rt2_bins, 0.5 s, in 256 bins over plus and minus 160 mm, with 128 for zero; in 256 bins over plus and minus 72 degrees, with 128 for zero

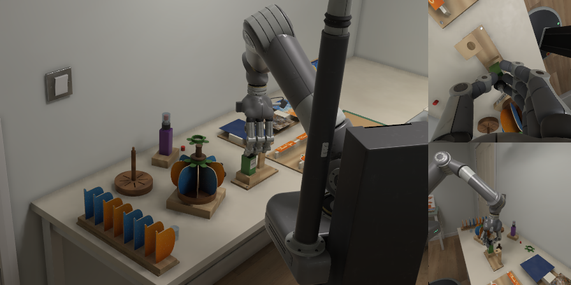R 551 64 124, -14 1 -99, -99 1 14, 8, tips 0 -16 175, 30 8 175, 0 16 177, -30 19 178. Base. Camera -1093 693 1050, 85 -26 -46, -26 -96 5

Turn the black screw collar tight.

0 120 128 127 128 128 67 255 128 129 127 128 128 128 128 127 128 128 129 128 128 128 128
